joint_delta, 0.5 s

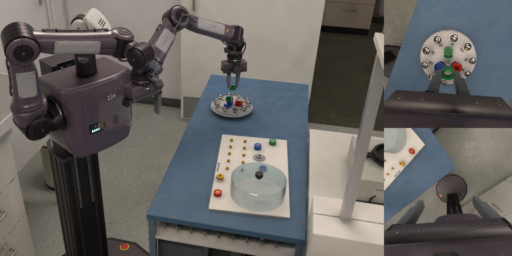R joints 166 10 -110 107 -52 70 -162, 305 37 1217, 0 0 -100, 0 -100 0, 110. L joints 23 131 -77 74 -53 48 24, 81 758 1012, 0 0 -100, 52 85 0, 28. Torso joints 705. Base. Camera 1333 -785 1952, -60 61 -51, 71 71 1

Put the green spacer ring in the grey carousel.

R500500499501500500499500 L551447414461546474488472 B500500500
